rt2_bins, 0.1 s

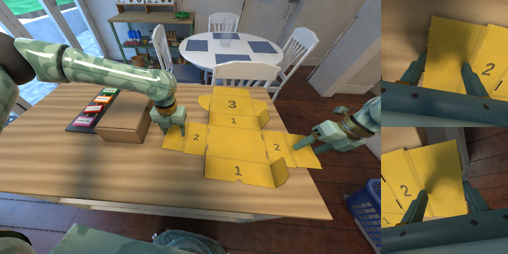R 509 -352 17, -1 29 -96, 3 -96 -29, 63. L 494 135 19, 0 -7 -100, 2 -100 7, 63. Base. Camera 209 14 421, 62 12 -77, 19 -98 0

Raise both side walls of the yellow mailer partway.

0 128 129 134 128 128 128 115 127 126 133 127 127 128 115 128 128 128
